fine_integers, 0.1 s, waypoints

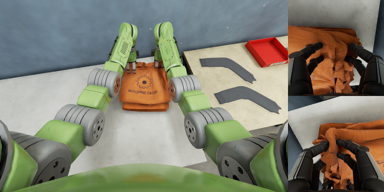R 660 -94 100, 5 0 -100, -100 -1 -5, 3, tips 19 -11 145, 18 8 144, -18 8 145, -18 -9 145. L 653 78 89, -2 1 -100, 100 1 -2, 60, tips 19 38 147, 18 -38 147, -18 -38 147, -18 38 147. Base. Head 0 63. Camera 99 0 774, 45 0 -89, 0 -100 0
66012,-9402,9961,-22087,21878,-541,259,1880,-1070,14518,1842,790,14449,-1842,829,14502,-1842,-872,14497,65264,7755,8930,-21999,-22208,114,6028,1854,3795,14684,1842,-3833,14667,-1842,-3828,14653,-1842,3824,14670,0,0,0,-7,11007

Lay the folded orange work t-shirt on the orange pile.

65979,-9384,9969,-22090,21851,-589,0,1880,254,13896,1842,-1000,13545,-1842,-1071,13504,-1842,1015,13574,65251,7732,8701,-22072,-22292,-44,4891,1854,3227,14583,1842,-2950,14566,-1842,-2948,14552,-1842,2946,14570,-58,1,1,-7,10999
